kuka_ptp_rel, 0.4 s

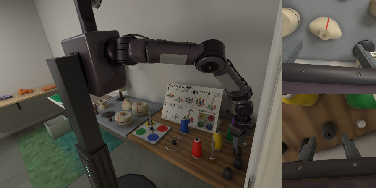R joints 73 63 -127 56 -41 19 -157, 409 -583 76, 0 0 -100, 95 -32 0, 54. L joints 119 70 -133 98 -74 7 115, 446 421 293, 0 0 -100, 0 100 0, 110. Torso joints 869. Base. Camera -304 -656 645, 64 67 -37, 68 -72 -14

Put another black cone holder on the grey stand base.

R: PTP_REL {A1 -0.01, A2 -0.18, A3 0.04, A4 -0.12, A5 -0.04, A6 0.02, A7 0.08}
